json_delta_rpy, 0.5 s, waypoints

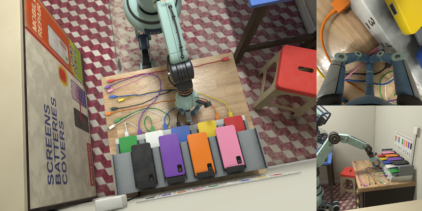R 628 56 14, 43 7 -90, 33 -94 9, 1, tips 0 -8 132, 7 4 129, -6 6 132. Base. Camera 867 -41 1054, -28 -2 -96, 17 98 -7

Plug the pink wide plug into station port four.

{"arm": {"position": {"x": 0.6, "y": 1.6, "z": -0.7}, "rotation": {"roll": -8.9, "pitch": 0.2, "yaw": -1.4}, "thumb": {"thumb_x": 0.0, "thumb_y": 5.0, "thumb_z": -3.5}, "index": {"index_x": -3.3, "index_y": -1.8, "index_z": -1.9}, "middle": {"middle_x": 7.4, "middle_y": -5.8, "middle_z": -6.4}}, "base": {"forward": -0.2, "left": -0.5, "turn_left": 0.0}}
